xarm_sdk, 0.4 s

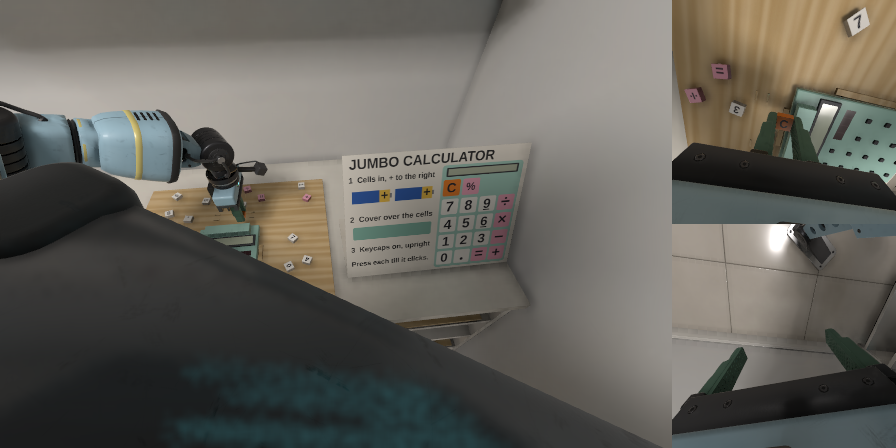R 40 -338 445, 1 0 -100, 62 79 0, 110. L 409 470 866, 1 0 -100, -85 -53 -1, 21. Base. Head 26 52. Camera 99 33 1422, 55 27 -79, 44 -90 0
right.set_servo_cartesian([40.0, -337.6, 444.7, 179.7, 0.2, 141.7])
right.set_gripper_position(850)
left.set_servo_cartesian([408.8, 469.7, 866.0, -179.5, -0.4, -58.2])
left.set_gripper_position(163)
base.move(0.0, 0.0, 0.0)
head.move(25.9, 52.1)

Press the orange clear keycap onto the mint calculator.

right.set_servo_cartesian([40.1, -337.5, 444.7, 179.7, 0.2, 141.7])
left.set_servo_cartesian([352.8, 479.0, 865.9, -180.3, -0.6, -21.0])
left.set_gripper_position(1)
base.move(0.0, 0.1, 0.0)
head.move(25.8, 52.0)
